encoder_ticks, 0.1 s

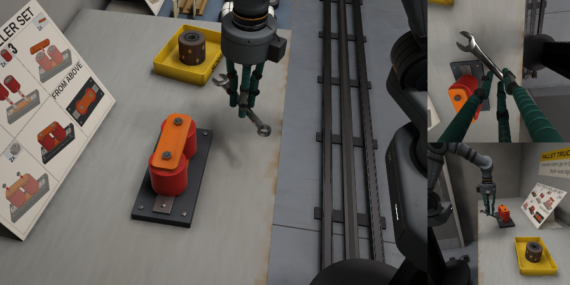R joints 65 -72 17 104 -19 68 -139, 461 -101 128, 1 0 -100, -79 -61 -1, 27. Torso joints 724. Base. Camera 408 599 757, 11 -67 -73, -99 -17 1
2791,1225,2243,3234,1836,2825,461,27,724,0,0,2048

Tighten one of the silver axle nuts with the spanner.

2727,1197,2224,3223,1827,2862,436,14,724,0,0,2048
